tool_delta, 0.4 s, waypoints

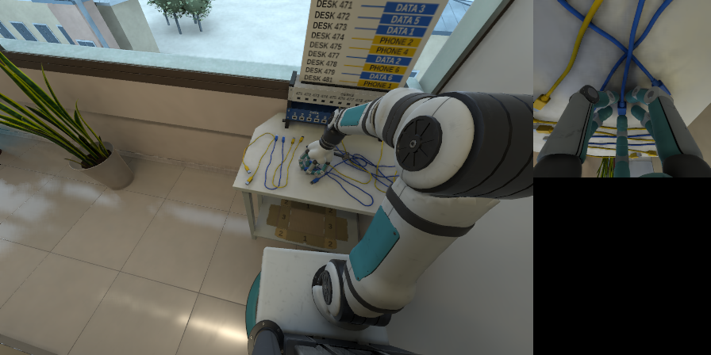R 185 598 482, -22 98 4, -88 -18 -44, 31, tips 0 -21 146, 21 -7 146, 13 18 147, -15 21 147, -23 -8 146. Base. Camera 616, 0 81 59, 100 0 0

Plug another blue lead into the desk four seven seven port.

R501500504499500500491t500506501i492502500m495492500r500501500l508503501
